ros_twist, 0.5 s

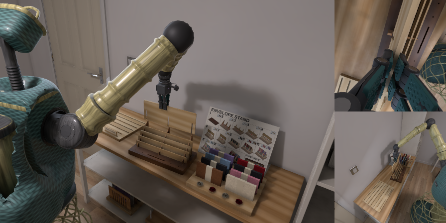R 684 -354 1088, -1 0 -100, -98 18 1, 6. Base. Camera -594 -806 1744, 84 28 -45, 33 -94 3

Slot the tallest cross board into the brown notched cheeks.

twist: {linear: {x: -0.001, y: 0.000, z: -0.056}, angular: {x: 0.00, y: 0.01, z: 0.00}}
gripper: {position: 0.000}
cmd_vel: {linear: {x: 0.000, y: 0.000}, angular: {z: 0.000}}
